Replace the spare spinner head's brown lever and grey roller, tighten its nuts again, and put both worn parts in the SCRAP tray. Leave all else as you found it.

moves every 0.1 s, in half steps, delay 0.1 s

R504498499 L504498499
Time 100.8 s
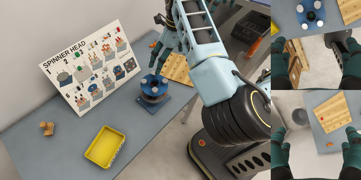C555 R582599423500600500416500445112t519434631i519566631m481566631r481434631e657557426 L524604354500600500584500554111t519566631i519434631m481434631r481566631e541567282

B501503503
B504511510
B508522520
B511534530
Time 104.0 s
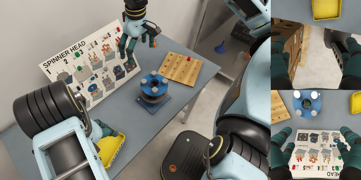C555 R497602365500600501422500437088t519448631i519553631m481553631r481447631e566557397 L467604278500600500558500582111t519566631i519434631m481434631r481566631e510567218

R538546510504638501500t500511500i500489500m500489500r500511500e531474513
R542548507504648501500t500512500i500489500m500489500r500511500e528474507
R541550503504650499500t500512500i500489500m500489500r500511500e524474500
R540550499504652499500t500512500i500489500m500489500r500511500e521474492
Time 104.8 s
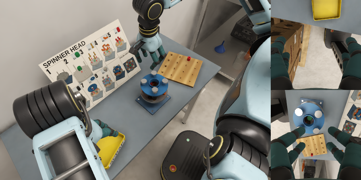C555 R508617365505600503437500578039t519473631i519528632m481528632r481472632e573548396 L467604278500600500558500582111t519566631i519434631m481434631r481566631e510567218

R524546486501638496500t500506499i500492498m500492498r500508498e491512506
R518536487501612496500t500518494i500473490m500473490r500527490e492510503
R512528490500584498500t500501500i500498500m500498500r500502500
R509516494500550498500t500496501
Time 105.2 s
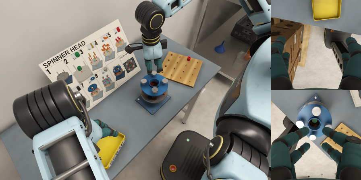C555 R510624362508600500498500600011t519485628i519512627m481512627r481488627e572550397 L467604278500600500558500582111t519566631i519434631m481434631r481566631e510567218

hold
hold
hold
hold
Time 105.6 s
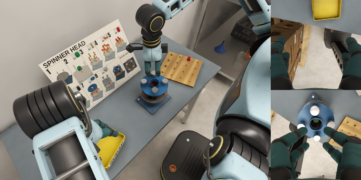C555 R511625362509600499509500600031t519476631i519523631m481523631r481477631e572550397 L467604278500600500558500582111t519566631i519434631m481434631r481566631e510567218

hold
hold
hold
R506498501
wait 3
R502498500
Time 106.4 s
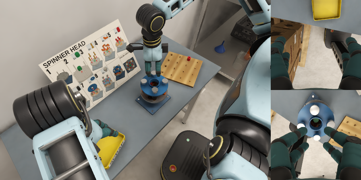C555 R511624362509600499508500600031t519476631i519523631m481523631r481477631e572550397 L467604278500600500558500582111t519566631i519434631m481434631r481566631e510567218

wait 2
R516506499500502500500
R530516499
R555534499500504502500
R575550497500506502500
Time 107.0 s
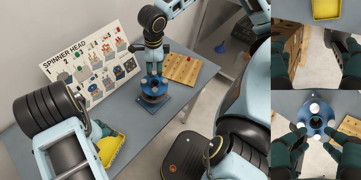C555 R514627362509600499509500600031t519476631i519523631m481523631r481477631e574549398 L467604278500600500558500582111t519566631i519434631m481434631r481566631e510567218

R585562498500508500500
R583570496500508500500e522492512
R562566497e509496507
R542556499
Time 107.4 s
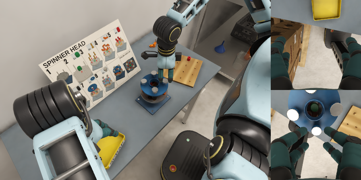C555 R526637361508600499513500599031t519476631i519523631m481523631r481477631e578547401 L467604278500600500558500582111t519566631i519434631m481434631r481566631e510567218

R522538500
R512524500
R506512501
hold
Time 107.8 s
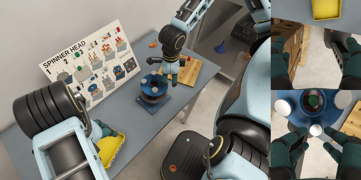C555 R529642361508600499514500599031t519476631i519523631m481523631r481477631e577548401 L467604278500600500558500582111t519566631i519434631m481434631r481566631e510567218

hold
hold
R500498502t500506500i500495500m500495500r500505500
R500498502500498500500t500510500
R500498502500496500500t500505500i500494500m500495500r500506500
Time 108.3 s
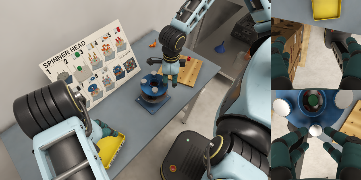C555 R529642361508600499514500599024t519480631i519521631m481521631r481479631e577548401 L467604278500600500558500582111t519566631i519434631m481434631r481566631e510567218

Rt500501500i500494500m500494500r500506500
R503500504500496500500t500502499i500498499m500499499r500501499
R503500504500488500500t500520491i500473487m500474487r500526487
R501500508500450500500t500536479i500454465m500456466r500544466
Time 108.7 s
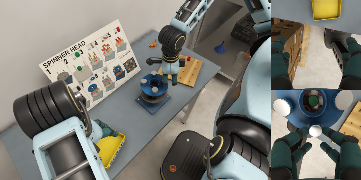C555 R529642361508600499511500599020t519482631i519518631m481514630r481486630e577549401 L467604278500600500558500582111t519566631i519434631m481434631r481566631e510567218

R500498514500406500500t500544466i500447444m500451447r500549447e496522521
R497498521500370500500t500542468i500448445m500460456r500540456e497528529
R492498524500352500500i500448444e497530529
R488498522500346500500e495532531
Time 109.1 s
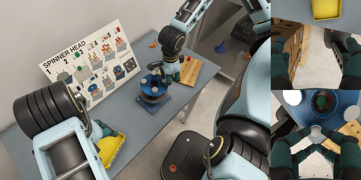C555 R528642363508600503465500594016t519484630i519517630m481504625r481496626e577551404 L467604278500600500558500582111t519566631i519434631m481434631r481566631e510567218

R485498519500344500500e495534529
R480498516500344502500e497534529
R479498510500344500500e497532527
R479498506500344500500e496534525
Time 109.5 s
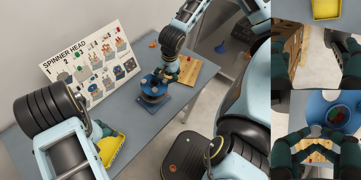C555 R525642366502600508404500526016t519484630i519516630m481504625r481496626e576557410 L467604278500600500558500582111t519566631i519434631m481434631r481566631e510567218

R478498500500344500500e496532523
R479498496498342500500e497532521
R480496491500342500500e497532519
R483498487500342500500e497532519
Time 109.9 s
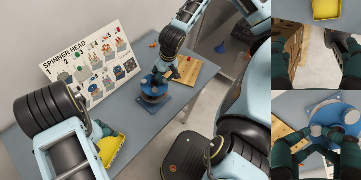C555 R522642366496600507411500455016t519484630i519517630m481504625r481496626e575561412 L467604278500600500558500582111t519566631i519434631m481434631r481566631e510567218

R487498482500344500500e495534517
R490498479500344500500e497532517
R496498478500342500500e496532515
R500496478500342500500e496532515
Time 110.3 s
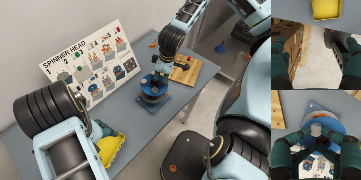C555 R520642363492600501484500401016t519484630i519517630m481504625r481496626e575567415 L467604278500600500558500582111t519566631i519434631m481434631r481566631e510567218

R506496479500342500500e496532513
R511496480500342500500e496532513
R515498481500342500500e496530511
R520498484500342500500e495530509
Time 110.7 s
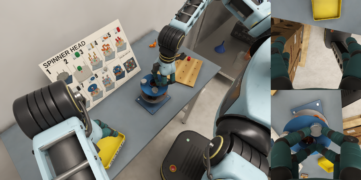C555 R520642359494600495564500423016t519484630i519517630m481504625r481496626e574572418 L467604278500600500558500582111t519566631i519434631m481434631r481566631e510567218

R523496490500342500500e495528507
R523496494500342500500e497528509
R524496498500350500500e497524507
R518496501498390502500
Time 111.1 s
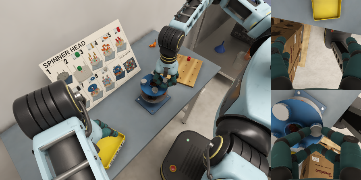C555 R524642357500600492600499496016t519484630i519517630m481504625r481496626e574577419 L467604278500600500558500582111t519566631i519434631m481434631r481566631e510567218

R513498502500436502500
R507496503500472500500
hold
hold
